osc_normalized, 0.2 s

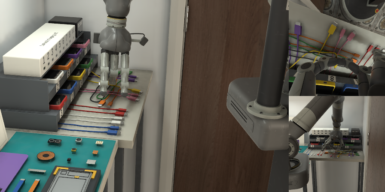R 382 469 894, -7 8 -99, -100 3 7, 0, tips 0 -11 159, 30 112 167, 0 7 161, -30 112 167. Base. Camera -944 607 1415, 90 -17 -39, -17 -99 4

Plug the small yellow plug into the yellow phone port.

[0.067, -0.067, 0.105, 0.058, -0.009, -0.104, 1.00, 0.000, 0.000, 0.000, 0.000, -0.030, 0.019, 0.000, 0.000, 0.000, 0.000, -0.030, 0.019, 0.000, 0.000, 0.000]
